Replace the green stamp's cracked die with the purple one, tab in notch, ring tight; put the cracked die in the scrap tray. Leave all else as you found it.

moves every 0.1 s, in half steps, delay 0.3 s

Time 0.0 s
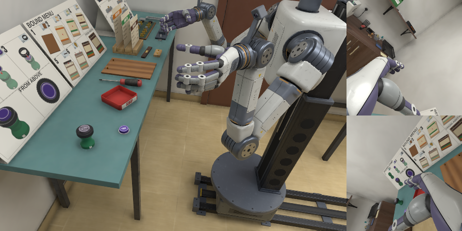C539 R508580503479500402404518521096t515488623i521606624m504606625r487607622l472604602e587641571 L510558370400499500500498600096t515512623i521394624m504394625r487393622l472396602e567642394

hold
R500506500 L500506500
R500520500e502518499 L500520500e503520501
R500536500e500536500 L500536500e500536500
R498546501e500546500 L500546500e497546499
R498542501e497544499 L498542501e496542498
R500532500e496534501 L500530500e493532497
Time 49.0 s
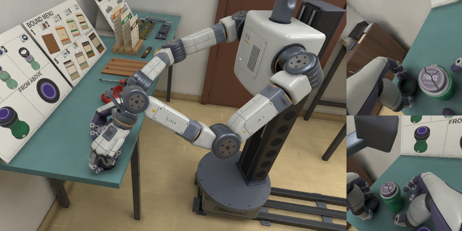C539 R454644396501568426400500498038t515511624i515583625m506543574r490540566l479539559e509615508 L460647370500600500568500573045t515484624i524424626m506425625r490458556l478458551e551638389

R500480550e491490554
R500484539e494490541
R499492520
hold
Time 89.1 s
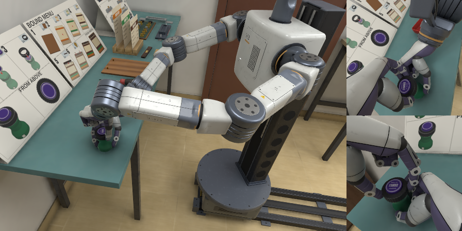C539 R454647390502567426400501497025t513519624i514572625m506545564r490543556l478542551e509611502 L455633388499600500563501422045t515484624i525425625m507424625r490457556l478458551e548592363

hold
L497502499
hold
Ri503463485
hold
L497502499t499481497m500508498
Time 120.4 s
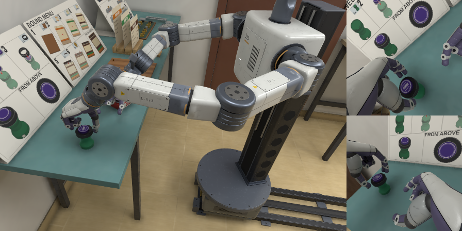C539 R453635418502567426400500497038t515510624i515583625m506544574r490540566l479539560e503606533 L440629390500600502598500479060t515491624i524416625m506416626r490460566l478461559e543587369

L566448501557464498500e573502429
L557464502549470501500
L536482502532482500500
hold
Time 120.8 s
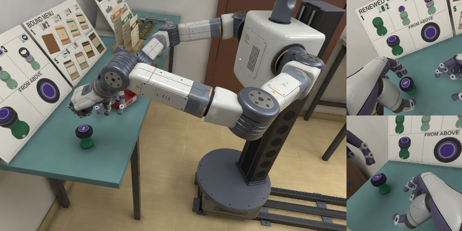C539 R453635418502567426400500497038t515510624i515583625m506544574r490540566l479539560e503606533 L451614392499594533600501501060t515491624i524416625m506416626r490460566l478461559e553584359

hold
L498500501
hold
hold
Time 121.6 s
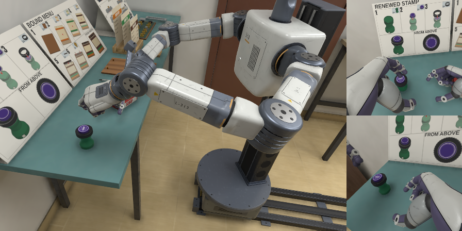C539 R453635418502567426400500497038t515510624i515583625m506544574r490540566l479539560e503606533 L457610393494587550599500512060t515491624i524416625m506416626r490460566l478461559e562586351

hold
hold
hold
hold
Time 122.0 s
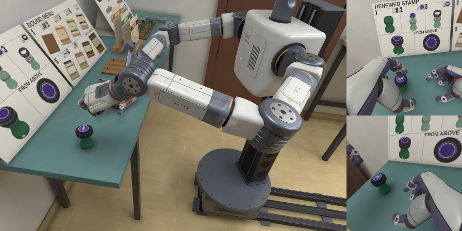C539 R453635418502567426400500497038t515510624i515583625m506544574r490540566l479539560e503606533 L457610393494587550599500512060t515491624i524416625m506416626r490460566l478461559e562586351

hold
hold
hold
hold
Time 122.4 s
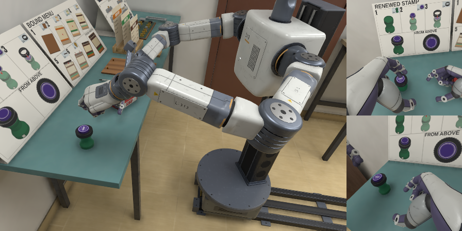C539 R453635418502567426400500497038t515510624i515583625m506544574r490540566l479539560e503606533 L457610393494587550599500512060t515491624i524416625m506416626r490460566l478461559e562586351

done
